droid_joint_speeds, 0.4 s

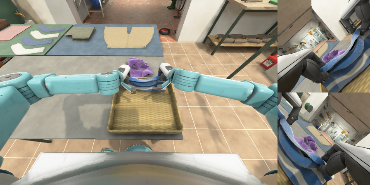R joints 70 45 -80 124 14 -72 75, 526 -125 932, 33 6 -94, 93 16 34, 4, tips 14 32 124, 21 49 125, 4 51 126. L joints 77 34 -89 123 13 -81 83, 512 64 932, 33 -6 -94, -93 16 -34, 5, tips 16 -32 125, 21 -51 126, 9 -53 126. Torso joints 287. Base. Head 0 56. Camera 147 0 1330, 56 0 -83, 0 -100 0

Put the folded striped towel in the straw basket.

[-0.18, 0.06, -0.06, 0.19, -0.17, -0.11, 0.10, 1.00, 0.000, 0.000, 0.000, 0.000, 0.000, 0.000, 0.000, 0.000, 0.000, -0.14, 0.00, -0.07, 0.12, -0.13, -0.11, 0.06, 1.00, 0.000, 0.000, 0.000, 0.000, 0.000, 0.000, 0.000, 0.000, 0.000, 0.000, 0.000, 0.000, 0.000, 0.00, 0.00]
